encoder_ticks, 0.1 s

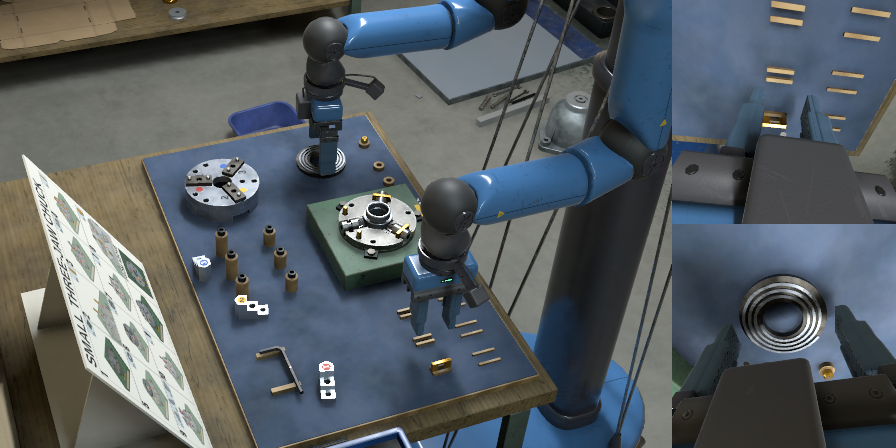R joints -2 -12 106 0 -95 12, 362 -206 44, 0 0 -100, -18 -98 0, 94. L joints 9 -11 110 1 -99 -102, 360 255 67, -1 -1 -100, -100 6 1, 38. Torso joints 828. Base. Camera 933 1249 1250, -29 -69 -66, -93 35 4
2027,1916,3255,2048,972,2189,94,2146,1919,3300,2056,920,889,38,828,0,0,2048

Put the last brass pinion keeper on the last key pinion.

2027,1915,3256,2047,973,2188,94,2204,1933,3262,2045,949,864,38,828,0,0,2048
